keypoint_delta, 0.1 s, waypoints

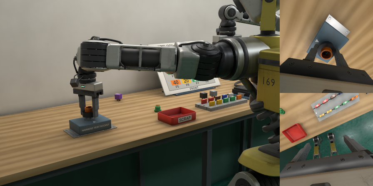R 354 192 1311, 0 100 0, 93 0 37, 110. L -201 339 1154, 0 100 0, -82 0 57, 53. Base. Camera 407, -1 23 97, 100 3 0

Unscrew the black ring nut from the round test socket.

R501500500 L500496500499500473502500527 B501500500
